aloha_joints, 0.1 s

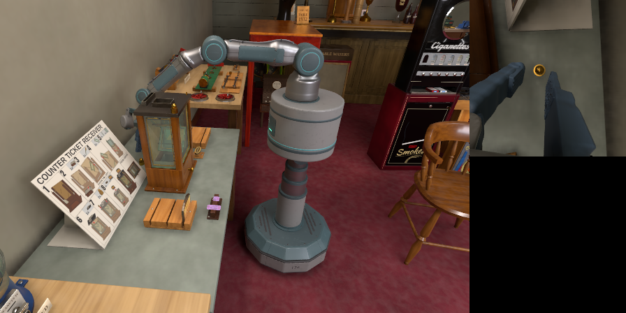R joints 0 79 50 32 43 95, 802 87 67, 20 36 -91, 88 -47 1, 38. Torso joints 243. Base. Camera 432 1265 743, -6 -85 -52, -100 6 2
[0.002, 1.384, 0.880, 0.557, 0.744, 1.667, 0.42, 0.243, 0.000, 0.000, 0.000]

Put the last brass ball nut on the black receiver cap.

[-0.003, 1.401, 0.861, 0.555, 0.743, 1.673, 0.42, 0.243, 0.000, 0.000, 0.000]
